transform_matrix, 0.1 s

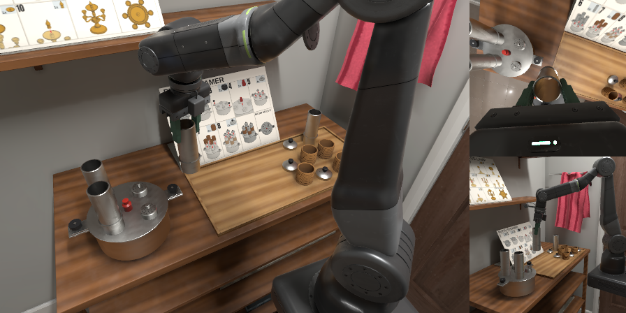R 467 231 306, 13 7 -99, 48 -88 1, 50. Base. Camera -124 322 703, 73 -27 -63, -35 -94 -1
matrix: 0.865 0.484 0.135 0.467 0.479 -0.875 0.067 0.231 0.150 0.007 -0.989 0.306; gripper: 0.050
base: 0.000 0.000 0.000

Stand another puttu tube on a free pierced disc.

matrix: 0.864 0.485 0.132 0.451 0.480 -0.874 0.074 0.283 0.152 -0.001 -0.988 0.305; gripper: 0.036
